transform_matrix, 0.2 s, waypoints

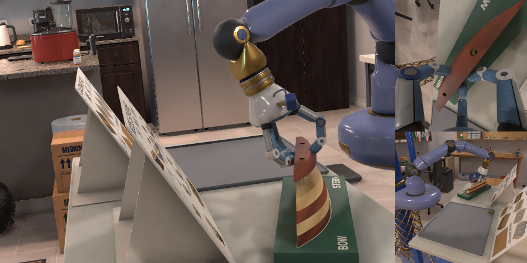R 449 386 126, -40 15 -90, 86 -29 -43, 28, tips 0 -30 133, 13 12 129, -14 12 129. Base. Camera 780 1428 441, -14 -97 -22, -98 16 -9
matrix: 0.328 0.856 -0.401 0.449 0.945 -0.293 0.147 0.386 0.008 -0.427 -0.904 0.126; gripper: 0.028; thumb: 0.000 -0.030 0.133; index: 0.013 0.012 0.129; middle: -0.014 0.012 0.129
base: 0.000 0.000 0.000

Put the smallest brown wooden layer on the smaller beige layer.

matrix: 0.327 0.856 -0.400 0.449 0.945 -0.293 0.146 0.387 0.008 -0.426 -0.905 0.125; gripper: 0.013; thumb: 0.000 -0.021 0.129; index: 0.011 0.007 0.127; middle: -0.012 0.007 0.127
